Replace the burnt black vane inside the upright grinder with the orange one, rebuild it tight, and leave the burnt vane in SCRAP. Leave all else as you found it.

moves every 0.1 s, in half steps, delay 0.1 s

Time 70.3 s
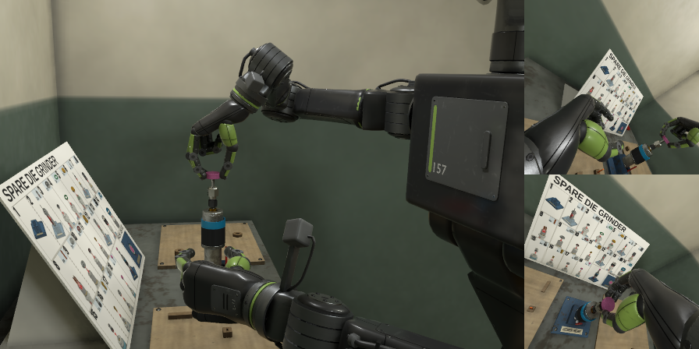C511 R475546472500600500400500507020t515527624i523563625m506562625r490540562l479539556e510518544 L480564410483500599599500517024t515481624i515426625m507457574r490460566l479461559e582571338

R502500499500486500500r500500497l500500498
R504500499499452498500t501510498l500500498e533498539
R504500500499422498500r500501497l500500498
R503500503498412501500t501512497i499494499m499494498l500501498
R503500501498410501500t501513497r500501498
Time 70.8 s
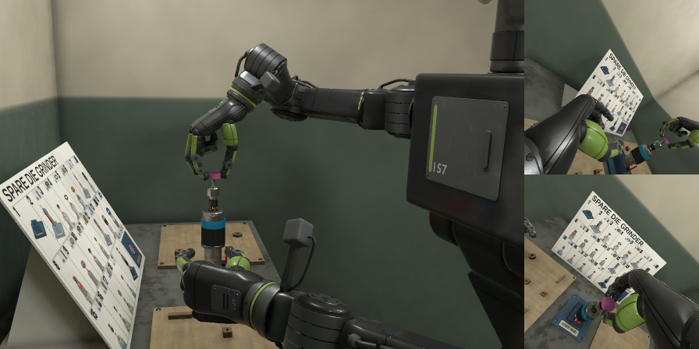C511 R475546472500600501406501466020t516527624i523563625m506562625r490540558l479540553e516517551 L480564410483500599599500517024t515481624i515426625m507457574r490460566l479461559e582571338

R502500499497410499500i499493498r500501499l500501499
R502500499497424499500r500501499l500501499
R502500499498458501500r500501499l500501499
hold
hold
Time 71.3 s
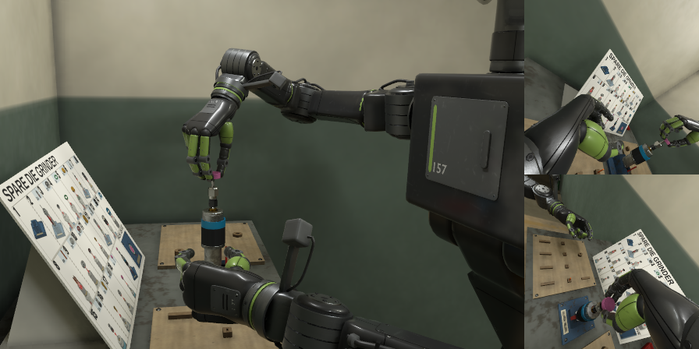C511 R475546472500600500442500418020t515528624i523563625m506562625r490542557l478541551e522519556 L480564410483500599599500517024t515481624i515426625m507457574r490460566l479461559e582571338

Rr499502499
R502498499
R502496499
R502494499
R504492499
R504490499
